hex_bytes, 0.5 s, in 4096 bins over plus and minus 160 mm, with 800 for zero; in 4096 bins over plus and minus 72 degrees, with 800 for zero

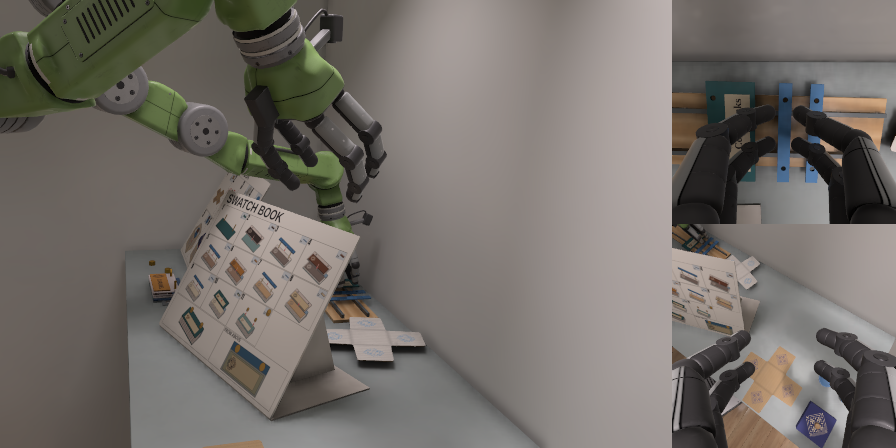R -1 96 661, 36 79 49, 81 0 -59, 63, tips 18 -40 147, 18 40 147, -18 40 147, -18 -40 147. L 45 443 1392, 24 97 7, 29 0 -96, 16, tips 18 16 147, 18 -16 147, -18 -16 147, -18 16 147. Base. Camera 496, 1 22 97, 100 -6 0

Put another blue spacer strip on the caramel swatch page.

8008008008008008007DD8008008008008008008008008008008008007CD7FE8B78057FA802DF6800800800800800800800800800800800800800800800
